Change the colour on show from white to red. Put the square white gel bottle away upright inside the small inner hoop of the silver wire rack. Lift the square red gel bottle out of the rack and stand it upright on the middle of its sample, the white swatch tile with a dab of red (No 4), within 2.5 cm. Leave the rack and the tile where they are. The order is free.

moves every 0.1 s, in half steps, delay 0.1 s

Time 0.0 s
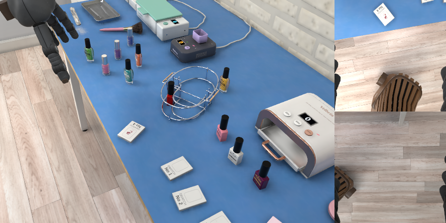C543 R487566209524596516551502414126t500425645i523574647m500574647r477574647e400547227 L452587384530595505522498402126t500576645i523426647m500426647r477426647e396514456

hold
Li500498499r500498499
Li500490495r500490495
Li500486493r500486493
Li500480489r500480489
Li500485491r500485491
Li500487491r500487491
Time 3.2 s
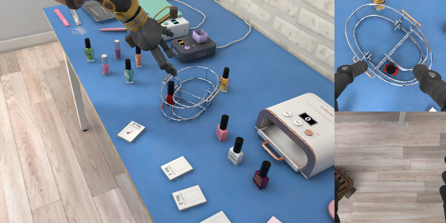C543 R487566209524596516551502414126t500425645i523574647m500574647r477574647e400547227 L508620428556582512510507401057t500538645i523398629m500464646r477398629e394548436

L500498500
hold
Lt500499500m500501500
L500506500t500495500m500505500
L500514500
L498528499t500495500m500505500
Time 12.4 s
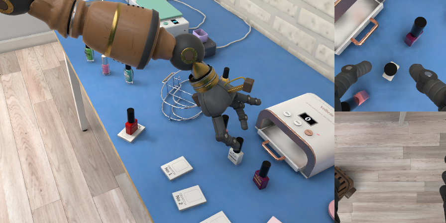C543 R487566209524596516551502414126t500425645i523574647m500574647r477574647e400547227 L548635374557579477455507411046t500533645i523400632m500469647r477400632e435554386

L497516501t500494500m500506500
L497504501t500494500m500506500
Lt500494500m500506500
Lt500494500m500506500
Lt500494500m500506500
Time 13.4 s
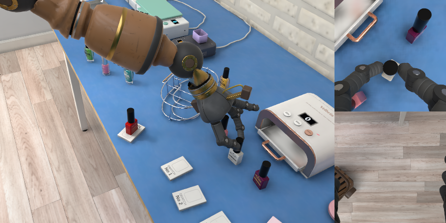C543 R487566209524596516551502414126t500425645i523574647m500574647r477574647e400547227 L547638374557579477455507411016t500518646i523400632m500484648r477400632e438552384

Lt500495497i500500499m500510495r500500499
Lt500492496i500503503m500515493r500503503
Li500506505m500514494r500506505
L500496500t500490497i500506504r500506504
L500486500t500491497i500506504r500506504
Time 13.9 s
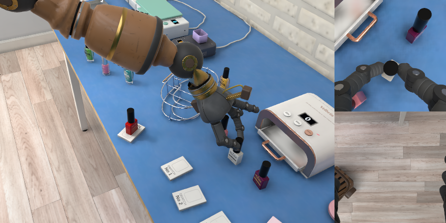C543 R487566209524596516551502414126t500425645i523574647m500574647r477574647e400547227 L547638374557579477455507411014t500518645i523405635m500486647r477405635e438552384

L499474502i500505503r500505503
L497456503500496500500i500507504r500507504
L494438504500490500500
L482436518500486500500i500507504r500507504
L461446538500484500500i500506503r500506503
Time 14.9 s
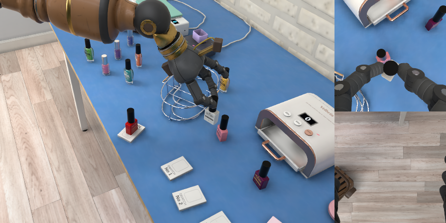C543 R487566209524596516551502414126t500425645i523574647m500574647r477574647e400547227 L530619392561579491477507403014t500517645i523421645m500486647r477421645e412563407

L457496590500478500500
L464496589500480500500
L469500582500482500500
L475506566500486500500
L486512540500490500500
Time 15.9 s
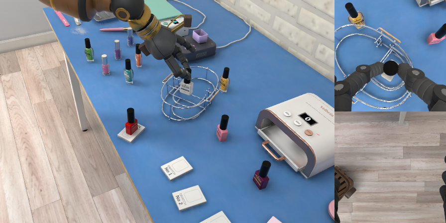C543 R487566209524596516551502414126t500425645i523574647m500574647r477574647e400547227 L518621420561579505500507400014t500517645i523421645m500486647r477421645e399555427

L500504500
L500514500
L500530500
L498552499
L498562499
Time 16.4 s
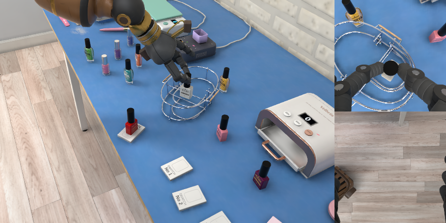C543 R487566209524596516551502414126t500425645i523574647m500574647r477574647e400547227 L518626420562579505500507400014t500517645i523421645m500486647r477421645e400556425

L498556499
L500542500
L499524502
L497508501
L497502501
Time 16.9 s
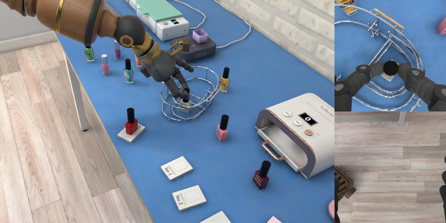C543 R487566209524596516551502414126t500425645i523574647m500574647r477574647e400547227 L518638420562579505500507400014t500517645i523421645m500486647r477421645e402561418

hold
hold
L500500500500498500500t500493497i500501500m500511496r500501500
Lt500497499m500504499
L500500500500498500500t500501500i500499500m500499500r500499500
Lt500502500i500499500m500498500r500499500
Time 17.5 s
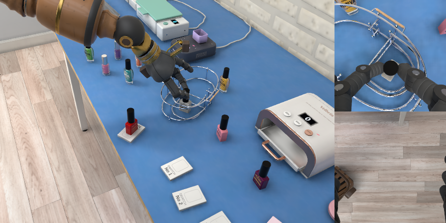C543 R487566209524596516551502414126t500425645i523574647m500574647r477574647e400547227 L518638420562579506501507400014t500518645i523422645m500485647r477422645e402561417

Lt500504500m500497500
Lt500505500m500496500
L500498500t500511500i500490494m500489500r500490494
L500494500t500518500i500483490m500482500r500483490
L498484499t500524500i500483489m500476500r500483489
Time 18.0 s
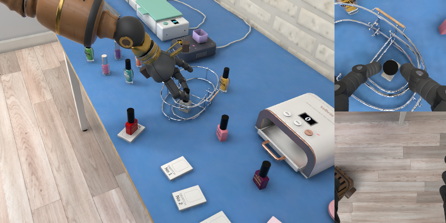C543 R487566209524596516551502414126t500425645i523574647m500574647r477574647e400547227 L518638420562579506501507400031t500526645i523416642m500477647r477416642e402561417

L498472499t500521500i500488491m500479500r500488491
L497450501i500495496m500486499r500495496
L494428500i500493494r500493494
L481414494i500493493r500493493
L470410490i500496496m500499500r500496496
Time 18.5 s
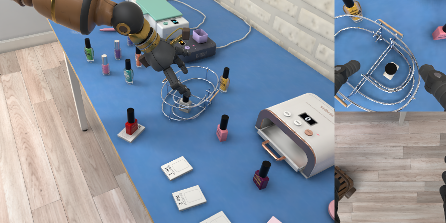C543 R487566209524596516551502414126t500425645i523574647m500574647r477574647e400547227 L517627420562578506501507400077t500548645i523402633m500453647r477402633e399557424

L461418489i500496496r500496496
L462430487i500496496r500496496
L472450489i500496496r500496496
L483470493
hold
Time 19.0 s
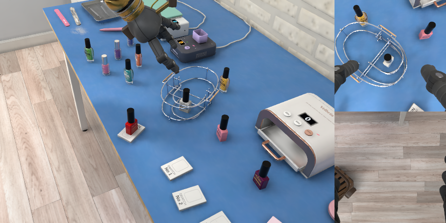C543 R487566209524596516551502414126t500425645i523574647m500574647r477574647e400547227 L508606417562578506501507400079t500549645i523402633m500452647r477402633e393542442

L500496500
Li500496496r500496496
hold
L497500501
hold
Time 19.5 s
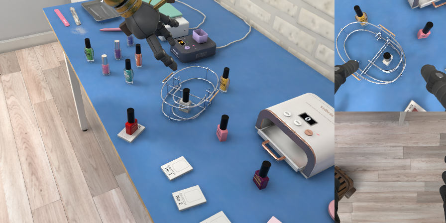C543 R487566209524596516551502414126t500425645i523574647m500574647r477574647e400547227 L507605417562579506501507400079t500549645i523402633m500452647r477402633e393541443

Li500496496r500496496
hold
hold
hold
Li500496496r500496496
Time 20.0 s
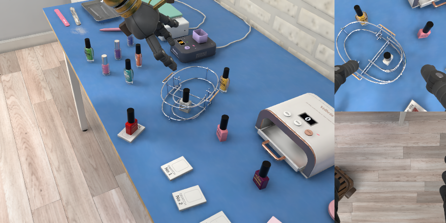C543 R487566209524596516551502414126t500425645i523574647m500574647r477574647e400547227 L507605417562579506501507400079t500549645i523402633m500452647r477402633e393541443

hold
hold
hold
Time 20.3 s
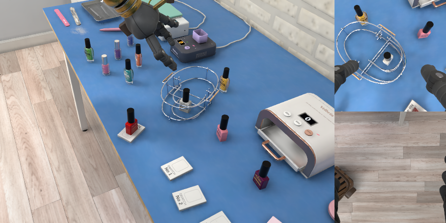C543 R487566209524596516551502414126t500425645i523574647m500574647r477574647e400547227 L507605417562579506501507400079t500549645i523403634m500452647r477403634e393541443

Li500496496r500496496
hold
hold
hold
Li500496497r500496497
hold
hold
Li500496496r500496496
hold
Li500496497r500496497
Li500498498r500498498
Li500497497r500497497
done
